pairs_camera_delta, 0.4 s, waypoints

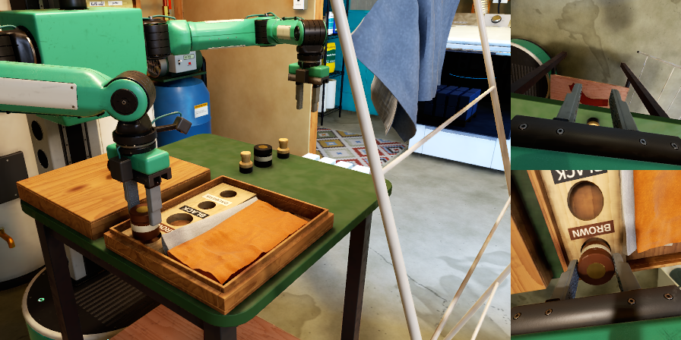R -195 75 763, 1 92 38, 78 23 -58, 47. L 153 -189 1284, 0 92 39, 79 24 -56, 40. Base. Camera 435, -1 -92 -39

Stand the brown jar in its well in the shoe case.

R: position x=+1 y=+8 z=+4 grip=-10 | L: position x=+0 y=+0 z=+0 rotation rx=+0.0 ry=+0.0 rz=+0.0 | base forward=+0 left=+0 turn_left=+0.0
